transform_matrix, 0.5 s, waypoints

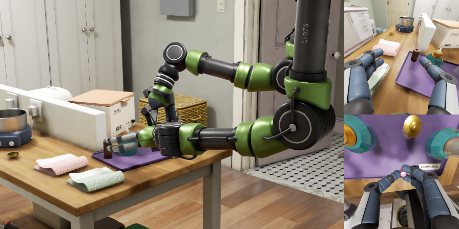R 542 -136 70, -2 -5 -100, -40 -91 5, 1, tips 0 -10 145, 12 8 146, -12 9 147. L 598 36 94, 96 -16 -24, -17 -99 0, 77, tips 0 48 145, 12 -46 147, -12 -47 146. Base. Camera -58 1262 532, 37 -89 -26, -93 -37 -1
right matrix: 0.914 -0.405 -0.024 0.542 -0.406 -0.913 -0.046 -0.136 -0.003 0.051 -0.999 0.070; gripper: 0.001; thumb: 0.000 -0.010 0.145; index: 0.012 0.008 0.146; middle: -0.012 0.009 0.147
left matrix: 0.237 -0.169 0.957 0.598 -0.044 -0.986 -0.163 0.036 0.971 -0.004 -0.241 0.094; gripper: 0.077; thumb: 0.000 0.048 0.145; index: 0.012 -0.046 0.147; middle: -0.012 -0.047 0.146
base: 0.000 0.000 0.000

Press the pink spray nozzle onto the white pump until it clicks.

right matrix: 0.542 -0.839 -0.039 0.633 -0.840 -0.542 -0.023 -0.099 -0.002 0.046 -0.999 0.138; gripper: 0.000; thumb: 0.000 0.000 0.140; index: 0.012 0.000 0.143; middle: -0.012 -0.001 0.143
left matrix: 0.239 -0.177 0.955 0.598 -0.047 -0.984 -0.171 0.036 0.970 -0.004 -0.244 0.093; gripper: 0.078; index: 0.012 -0.047 0.147
